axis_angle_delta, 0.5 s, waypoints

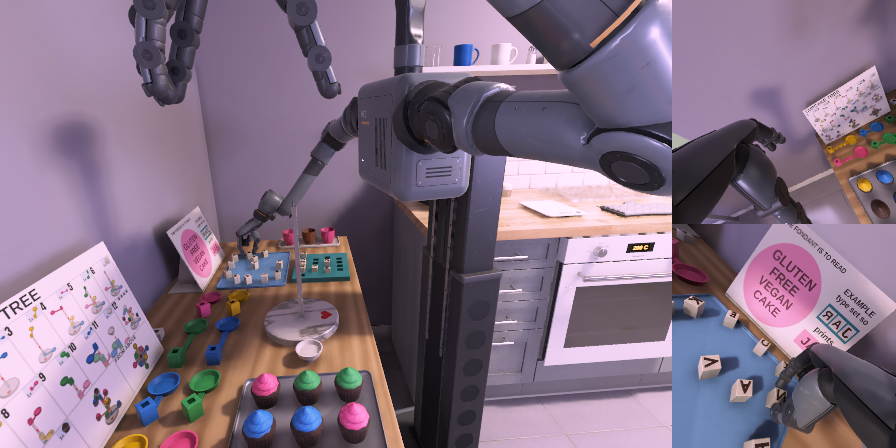R 453 -543 35, 1 0 -100, 100 1 1, 9, tips 17 28 124, 25 64 125, 6 44 75, -13 40 66. L 391 463 571, 0 0 -100, -100 0 0, 96, tips 17 13 122, 29 -106 123, 6 -107 125, -18 -107 121. Base. Camera 395 752 549, -21 -93 -31, -97 23 -3

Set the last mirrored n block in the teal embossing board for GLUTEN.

right position: 0.0 0.0 -0.1; rotation: -0.41 0.47 -0.78 0.1; gripper: 0.0; thumb: 0.1 1.1 -0.3; index: -0.1 -1.2 -0.4; middle: 0.0 0.0 -0.3; ring: 0.0 0.0 -0.3
left position: 0.0 0.1 0.0
base: 0.0 0.0 0.0
